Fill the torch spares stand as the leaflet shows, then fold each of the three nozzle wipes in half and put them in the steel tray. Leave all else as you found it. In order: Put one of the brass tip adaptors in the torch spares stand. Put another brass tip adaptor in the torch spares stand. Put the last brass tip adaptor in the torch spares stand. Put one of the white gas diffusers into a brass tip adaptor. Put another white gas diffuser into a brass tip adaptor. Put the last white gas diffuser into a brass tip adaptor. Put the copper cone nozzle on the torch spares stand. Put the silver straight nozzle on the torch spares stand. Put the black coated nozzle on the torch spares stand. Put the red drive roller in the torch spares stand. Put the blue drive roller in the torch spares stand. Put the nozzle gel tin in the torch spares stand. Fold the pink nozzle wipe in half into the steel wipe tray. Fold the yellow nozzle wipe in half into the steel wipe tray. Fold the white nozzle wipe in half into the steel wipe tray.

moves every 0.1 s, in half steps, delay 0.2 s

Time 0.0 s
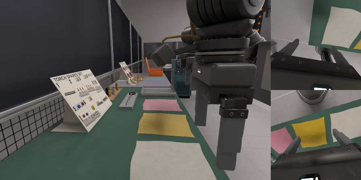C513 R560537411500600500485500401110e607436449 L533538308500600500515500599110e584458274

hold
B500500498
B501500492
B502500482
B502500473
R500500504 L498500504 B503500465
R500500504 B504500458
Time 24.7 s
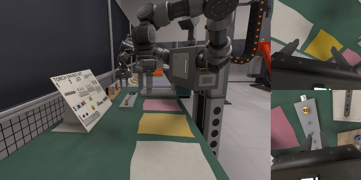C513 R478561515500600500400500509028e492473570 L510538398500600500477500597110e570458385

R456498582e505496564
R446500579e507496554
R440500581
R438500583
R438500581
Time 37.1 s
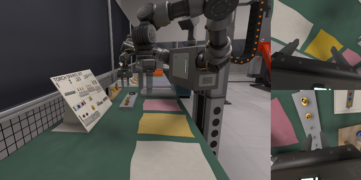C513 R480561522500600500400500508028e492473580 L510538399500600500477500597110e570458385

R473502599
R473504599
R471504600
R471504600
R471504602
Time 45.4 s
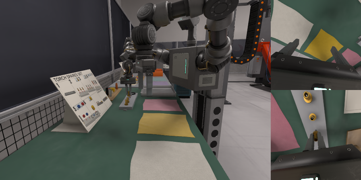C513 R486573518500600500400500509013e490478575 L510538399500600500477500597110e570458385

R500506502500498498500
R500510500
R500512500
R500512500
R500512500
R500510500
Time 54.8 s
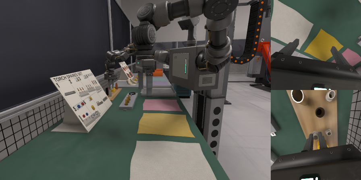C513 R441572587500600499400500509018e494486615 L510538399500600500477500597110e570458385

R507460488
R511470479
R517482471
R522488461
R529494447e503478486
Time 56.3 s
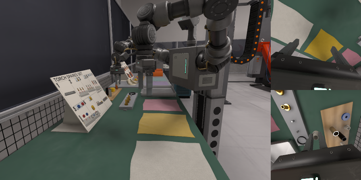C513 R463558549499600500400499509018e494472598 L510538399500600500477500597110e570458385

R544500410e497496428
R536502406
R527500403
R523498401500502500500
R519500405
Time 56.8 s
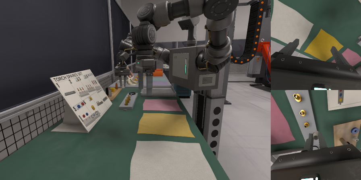C513 R475558525500600500400500509018e494469579 L510538399500600500477500597110e570458385

R516500415
R515500429
R511504445
R508510460
R505520472
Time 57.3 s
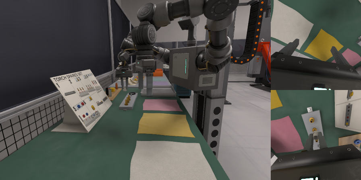C513 R481558499500600501400500510018e496471557 L510538398500600500477500597110e570458385

R503528480
R502538490
R502544496
R500540500
R500530502
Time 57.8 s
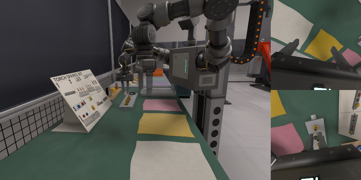C513 R483564491500600500400500510018e496475549 L510538399500600500477500597110e570458385

R500516502
hold
R500500500
hold
hold
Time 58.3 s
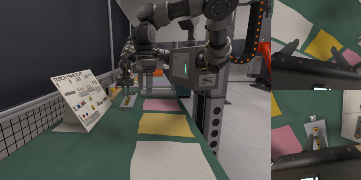C513 R483570491500600500400500510018e495480549 L510538399500600500477500597110e570458385

R500504500
R502508500500498498500
R502510502
R500510502500500500500
R500512500
R500512500
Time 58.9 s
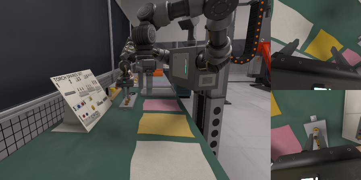C513 R483572491500600500400500509018e495481548 L510538399500600500477500597110e570458385

R500510500
R500510500
R500512500
R500512500
R500510500
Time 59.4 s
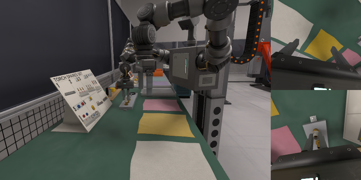C513 R483575491500600500400500509018e494483548 L510538399500600500477500597110e570458385

R500510500
R502508502
hold
R500502500
R500504500
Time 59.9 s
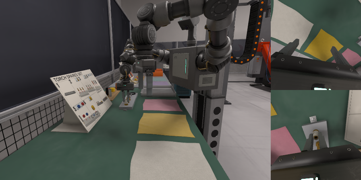C513 R483578491500600500400500509018e494485548 L510538399500600500477500597110e570458385

R500504500
R500504500
hold
hold
R500502500500500500516
hold
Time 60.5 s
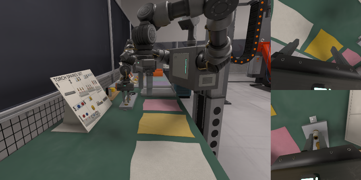C513 R483578491500600500400500509018e493485548 L511538399500600500477500597110e570458385

hold
hold
hold
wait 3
R500488500
R500474500
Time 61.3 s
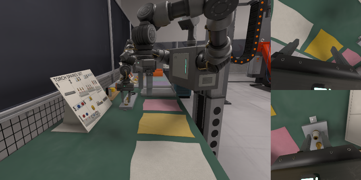C513 R483579491500600500400500509034e493485548 L510538399500600500477500597110e570458385

R500456502
R500444502
R500442504
R498450508
R497460516
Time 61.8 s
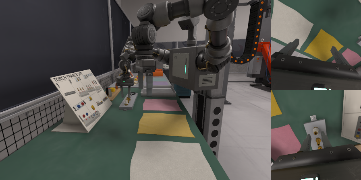C513 R483569491500600500400500509034e495480549 L510538399500600500477500597110e570458385

R495470526
R494482538
R490490551e494484546
R487498565e491488561
R484500579e488492575
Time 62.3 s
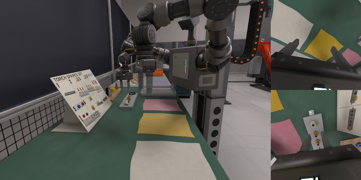C513 R482561498500600500400500509034e495473555 L510538398500600500477500597110e570458385

R482500593e488494587
R479500603e492494594
R471502602e496498590
R465502596e500502582
R454504590e503502572
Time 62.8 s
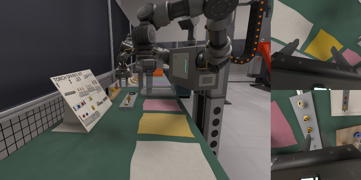C513 R477561521500600500400500509034e493471575 L510538399500600500477500597110e570458385

R446504589500500500500
R442504587
R438506589
R438506589
R440504587
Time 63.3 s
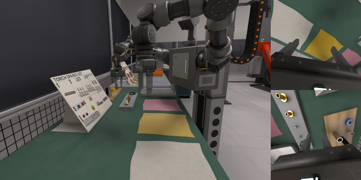C513 R463562544500600499400500509034e493472594 L510538399500600500477500597110e570458385

R442504587
R440504587
R440506587
R440506587
R442506585
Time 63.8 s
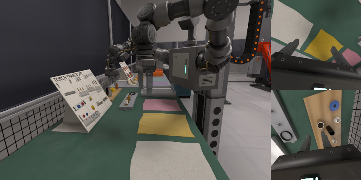C513 R447563567501600499400501509034e494475604 L510538399500600500477500597110e570458385

R446504581
R453504570
R461502558
R472502541
R481502527
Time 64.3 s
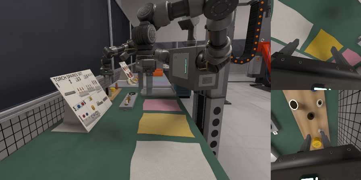C513 R433564588501600499400501509034e493480605 L510538399500600500477500597110e570458385

R491500514
hold
hold
hold
R500512500e496514504
R500526500e494526508
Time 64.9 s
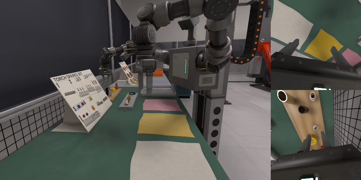C513 R429564593500600500400500509034e491482603 L510538399500600500477500597110e570458385

R500544500e492536510
R500556500
R502564500
R502562500
R502548500e494538508
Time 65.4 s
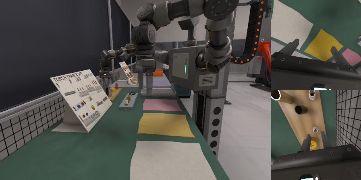C513 R429573593500600500400500509034e490489604 L510538399500600500477500597110e570458385

R500532500e496530506
R500516500e498518504
hold
hold
hold
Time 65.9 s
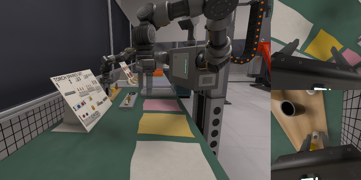C513 R430584593500600500400500509034e488497606 L510538399500600500477500597110e570458385

R500500500500500500466
hold
hold
hold
hold
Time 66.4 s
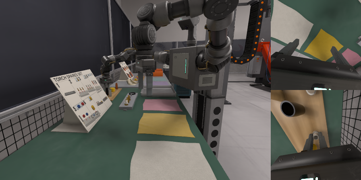C513 R430584593500600500400500509019e488497606 L510538399500600500477500597110e570458385

hold
R500490500
R500476500
R502458500
R502444500
R500432500
R500426498
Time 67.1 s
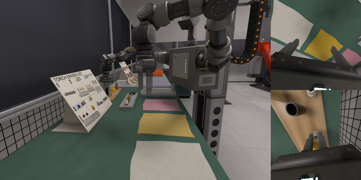C513 R430579593500600500400500509018e489494606 L510538399500600500477500597110e570458385

R502432496
R504446496
R508460490
R513470481
R521480473
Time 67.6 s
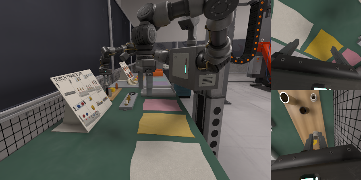C513 R430562592500600500400500509018e491484604 L510538399500600500477500597110e570458385

R526488465e513478511
R534494452e513476511
R543498442e511480512
R551500430500500500500
R556502419
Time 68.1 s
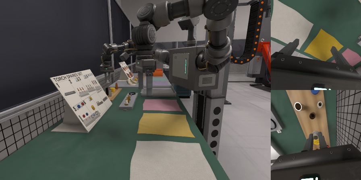C513 R436557584500600500400500509018e493478605 L510538399500600500477500597110e570458385

R558500415e505478488
R560498417e505476480
R562498417e501484476
R560500417
R558500417
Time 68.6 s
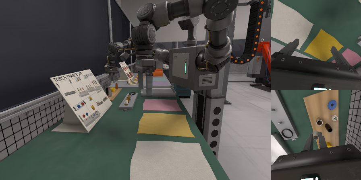C513 R450558564500600500400499509018e495473604 L510538399500600500477500597110e570458385

R558502417
R560500417
R560500417e501476442
R556500415e503474432
R550500414e501486430
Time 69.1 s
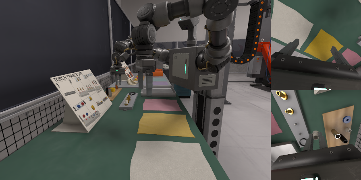C513 R466558542500600500400499509018e493472595 L510538399500600500477500597110e570458385

R544500410
R536500412
R530500420
R527502433
R522504449500500500500
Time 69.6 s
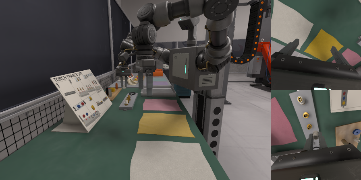C513 R479558519500600500400500509018e494469576 L510538399500600500477500597110e570458385

R516510461
R511518473
R507528482
R504540492
R502546498
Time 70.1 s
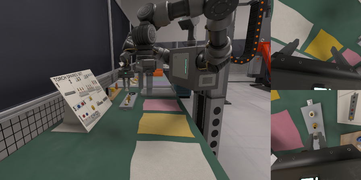C513 R484559507500600501400500509018e494471564 L510538399500600500477500597110e570458385

R500540500
R500528500
R500516500
hold
hold
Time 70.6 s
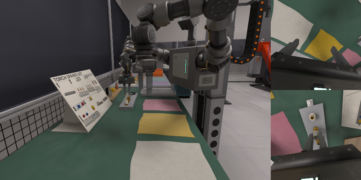C513 R484570505500600500400500509018e492477562 L510538399500600500477500597110e570458385

hold
R500502502
R500506502
R502508502
R502510502
R500510502
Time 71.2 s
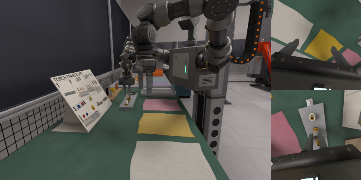C513 R484571505500600500400500509018e492478562 L510538399500600500477500597110e570458385

R500510500
R500510500
R500512500
R500510500
R500510500
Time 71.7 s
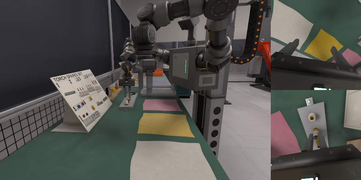C513 R485574505500600500400500509018e491480562 L510538399500600500477500597110e570458385

R500510500
R500510500
R500508500
R500506500
R502504500
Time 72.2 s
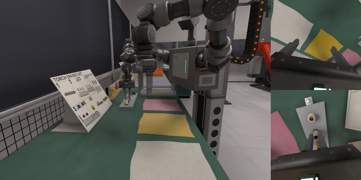C513 R484577505500600500400500509018e490482561 L510538399500600500477500597110e570458385

R502504500
R500504500
hold
R500502500
hold
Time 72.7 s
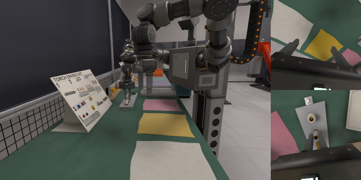C513 R484578505500600500400500509018e490483561 L510538399500600500477500597110e570458385

hold
R500500500500500500515
hold
hold
hold
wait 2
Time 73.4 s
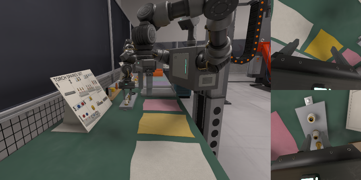C513 R484578505500600500400500509033e490483561 L510538399500600500477500597110e570458385

R500490502
R500476502
R500458500
R502448500
R500444504e514458509
R498450506e513462511
R493460514500504500500e509470518
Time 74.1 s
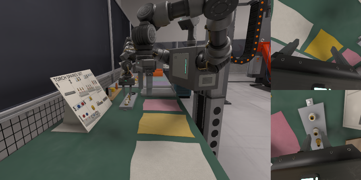C513 R484571505500600500400500509033e491478562 L510538399500600500477500597110e570458385

R489470523500506500500
R486482533500510498500
R482490543500512498500
R475496557500516500500
R469500570500520500500
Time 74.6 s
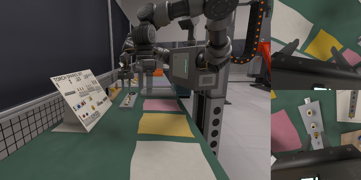C513 R482561510500600500401500513033e493471568 L510538399500600500477500597110e570458385

R463502574500522500500
R455502574500520500500
R445502567
R437504559500504500500
R427506558
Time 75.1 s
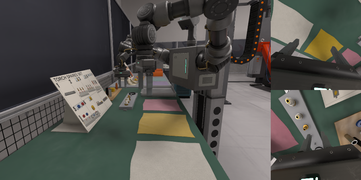C513 R474561527500600500405500530033e492472583 L510538399500600500477500597110e570458385

R421506560
R415506560
R415506560
R417506560
R417508560
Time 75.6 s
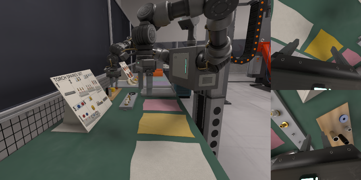C513 R454562543501600499405501532033e491475590 L510538399500600500477500597110e570458385

R419508556
R422506554
R434504547
R444504539
R459504528
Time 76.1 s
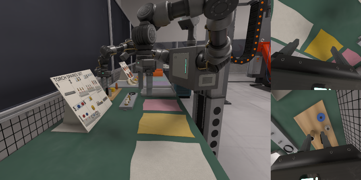C513 R433564558501600499405501532033e488481584 L510538399500600500477500597110e570458385

R473502517
R486500509
hold
hold
hold
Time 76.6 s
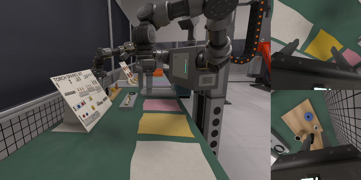C513 R423565565501600499405501532033e487488575 L510538399500600500477500597110e570458385

R500512500
R500526500
R500544500
R500554498e492536506
R500562498e490548504
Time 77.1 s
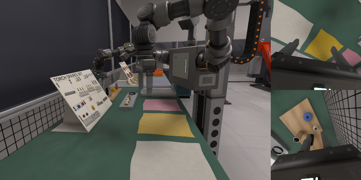C513 R423568565500600500405500532033e486489576 L510538399500600500477500597110e570458385

R500560500502498502500e492548502
R500548500
R500534500500500500500
R500516500
hold
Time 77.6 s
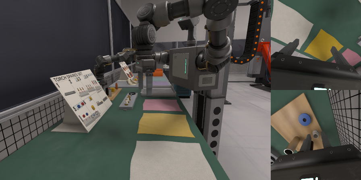C513 R423583564500600500405500531033e484500577 L510538399500600500477500597110e570458385

hold
hold
R500500500500500500466
hold
hold
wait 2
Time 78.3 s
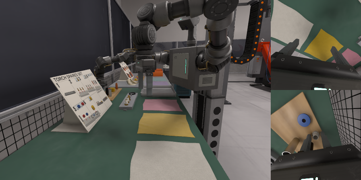C513 R423584564500600500405500531025e484502576 L510538399500600500477500597110e570458385

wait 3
R500488500
R500474500
R502454500
R502440500
R502428500
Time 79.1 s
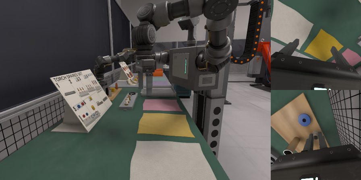C513 R423582564500600500405500531018e484500576 L510538399500600500477500597110e570458385

R502426500
R504434500
R506448496
R514462489500498500500
R523472485500496500500
